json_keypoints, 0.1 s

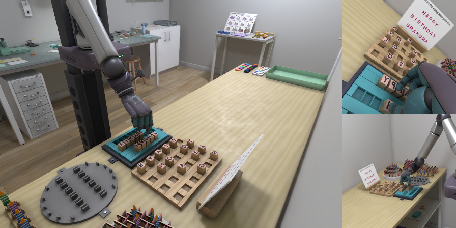R 549 -130 71, 1 0 -100, 100 2 1, 15, tips 15 26 124, 15 68 125, 7 44 69, -10 40 63, -22 40 57. Camera 1024 -537 503, -55 66 -51, 76 65 2
{"arm": {"points": [547.9, -129.8, 191.3, 532.1, -130.3, 71.1, 566.9, -129.6, 71.5], "thumb": [14.6, 25.8, 124.0], "index": [14.8, 67.7, 124.9], "middle": [6.5, 43.6, 68.8], "ring": [-10.1, 40.3, 63.3], "little": [-21.6, 39.8, 56.6]}}

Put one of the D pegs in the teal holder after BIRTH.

{"arm": {"points": [594.0, -114.4, 191.6, 579.0, -114.9, 71.4, 612.0, -114.3, 71.8], "thumb": [14.6, 26.9, 124.0], "index": [14.8, 66.9, 124.9], "middle": [6.5, 42.5, 72.7], "ring": [-10.1, 40.3, 65.3], "little": [-21.8, 39.8, 58.0]}}
